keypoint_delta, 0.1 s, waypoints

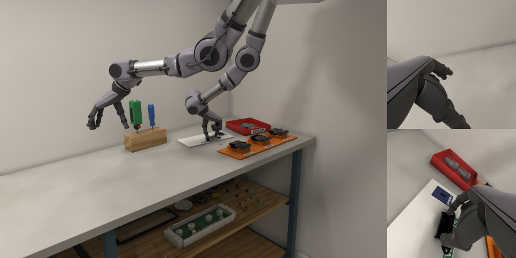R 76 469 1449, 1 100 0, 88 -1 47, 24, tips 15 20 124, 23 73 126, 5 44 74, -11 40 65, -27 38 59. L -309 302 1079, 0 100 0, 98 0 -19, 96, tips 15 12 123, 26 -105 124, 5 -106 125, -16 -106 122, -40 -102 103. Base. Camera 1298, -1 29 96, 100 3 0

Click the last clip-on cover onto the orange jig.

R500498500514500508486500492t501506499i500494499m500500496r500500496l500500497 L500500500 B500500500
